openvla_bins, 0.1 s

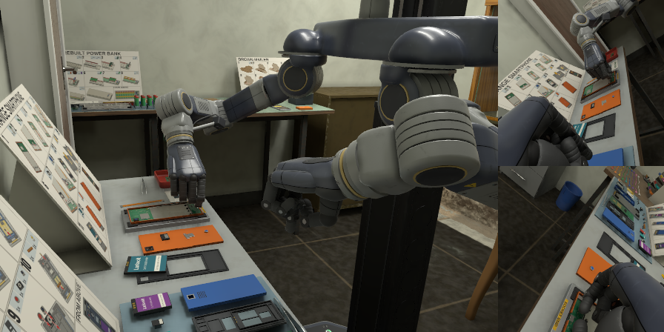R -123 89 900, -3 96 29, 38 28 -88, 0, tips 17 36 106, 19 58 107, 6 43 73, -10 41 64, -21 39 59. L 58 81 552, -26 81 52, 62 55 -56, 0, tips 21 -44 80, 17 -48 124, 6 -44 75, -10 -40 66, -22 -39 60. Base. Camera 380, 3 -95 -30

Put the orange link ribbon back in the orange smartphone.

124 124 128 128 128 128 9 128 128 128 128 128 128 128 129 129 128 128 128 128 128 128 128 128 128 128 128 128 0 128 128 128 128 128 128 128 128 128 128 128 128 128 128 128 128 128 128
